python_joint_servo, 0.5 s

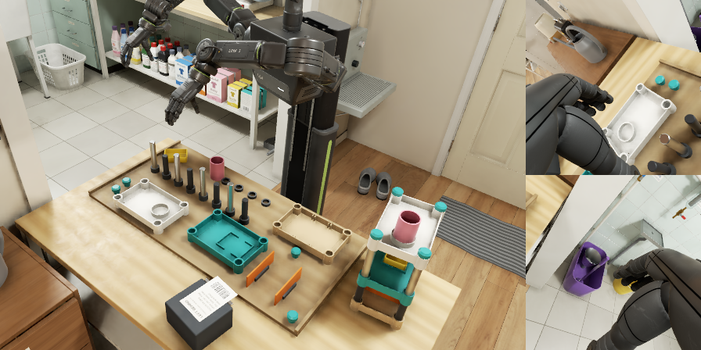R joints 1 111 6 122 -92 55 -139, 458 -354 1116, 0 0 -100, 100 0 0, 81, tips 13 -10 103, 18 89 104, 3 90 105, -11 90 102, -24 88 86. L joints 125 29 -113 112 78 -69 86, 513 54 1111, 0 0 -100, -100 0 0, 81, tips 13 10 103, 18 -89 104, 3 -90 105, -11 -90 102, -24 -88 86. Torso joints 740. Base. Camera 1079 1107 1796, -52 -61 -61, -79 61 6
right.servo_j([0.012, 1.931, 0.109, 2.135, -1.608, 0.952, -2.429])
right.gripper.move(0.081)
right.move_thumb(0.013, -0.010, 0.103)
right.move_index(0.018, 0.089, 0.104)
right.move_middle(0.003, 0.090, 0.105)
right.move_ring(-0.011, 0.090, 0.102)
right.move_little(-0.024, 0.088, 0.086)
left.servo_j([2.175, 0.509, -1.974, 1.962, 1.364, -1.198, 1.501])
left.gripper.move(0.081)
left.move_thumb(0.013, 0.010, 0.103)
left.move_index(0.018, -0.089, 0.104)
left.move_middle(0.003, -0.090, 0.105)
left.move_ring(-0.011, -0.090, 0.102)
left.move_little(-0.024, -0.088, 0.086)
torso.move(0.740)
base.move(0.000, 0.000, 0.000)

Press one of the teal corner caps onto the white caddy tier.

right.servo_j([0.013, 1.938, 0.114, 2.146, -1.610, 0.954, -2.416])
left.servo_j([2.178, 0.523, -1.975, 1.975, 1.361, -1.196, 1.501])
base.move(0.029, -0.070, -0.002)
